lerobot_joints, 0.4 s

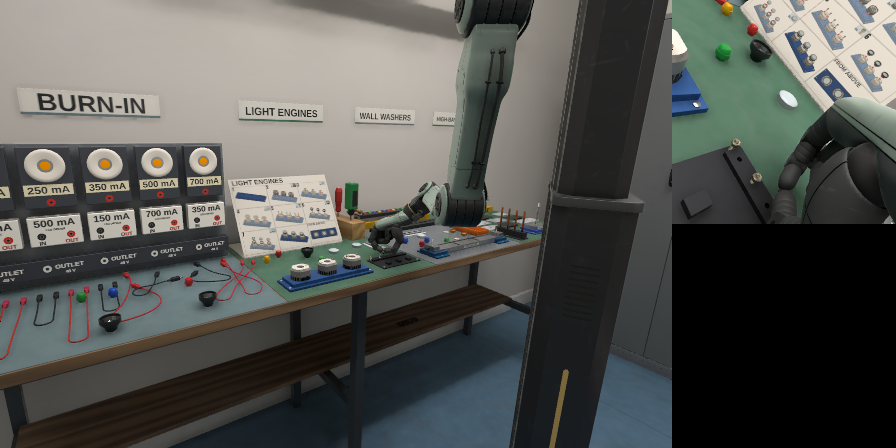R joints 66 7 84 41 -75 -72, 401 -372 818, 11 0 -99, 99 1 11, 0, tips 22 44 129, 25 66 131, 8 53 80, -13 49 71. Torso joints 750. Base. Camera -24 826 1233, 44 -86 -24, -89 -46 2
{"j1.pos": 66.1, "j2.pos": 7.1, "j3.pos": 83.7, "j4.pos": 40.6, "j5.pos": -74.7, "j6.pos": -72.1, "grip.pos": 0, "thumb_x.pos": 22.1, "thumb_y.pos": 44.5, "thumb_z.pos": 128.6, "index_x.pos": 25.0, "index_y.pos": 66.4, "index_z.pos": 130.7, "middle_x.pos": 8.2, "middle_y.pos": 52.7, "middle_z.pos": 79.6, "ring_x.pos": -13.2, "ring_y.pos": 49.5, "ring_z.pos": 70.8, "t1.pos": 750.0, "forward.pos": 0.0, "left.pos": 0.0, "turn_left.pos": 0.0}

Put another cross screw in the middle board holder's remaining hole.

{"j1.pos": 65.1, "j2.pos": 5.8, "j3.pos": 89.9, "j4.pos": 39.6, "j5.pos": -77.9, "j6.pos": -68.1, "grip.pos": 0, "thumb_x.pos": 22.4, "thumb_y.pos": 48.4, "thumb_z.pos": 126.6, "index_x.pos": 25.6, "index_y.pos": 62.7, "index_z.pos": 128.8, "middle_x.pos": 8.2, "middle_y.pos": 53.3, "middle_z.pos": 78.3, "ring_x.pos": -13.2, "ring_y.pos": 50.5, "ring_z.pos": 68.8, "t1.pos": 750.0, "forward.pos": 0.0, "left.pos": 0.0, "turn_left.pos": 0.0}
